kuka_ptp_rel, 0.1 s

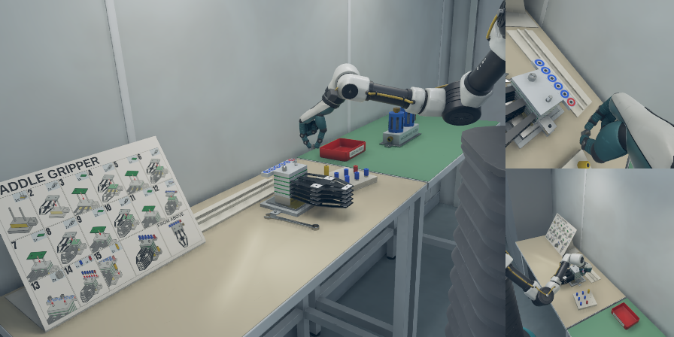R joints 7 46 101 34 -72 20, 473 -470 1003, -2 -1 -100, 98 -21 -2, 1, tips 16 35 123, 16 59 124, 7 45 63, -11 43 56, -22 42 51. Torso joints 463. Base. Camera 383 853 1394, 20 -92 -33, -98 -19 -7

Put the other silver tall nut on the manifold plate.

PTP_REL {A1 1.66, A2 -0.09, A3 -0.79, A4 4.43, A5 -0.50, A6 -7.98}
GRIP(0.0)
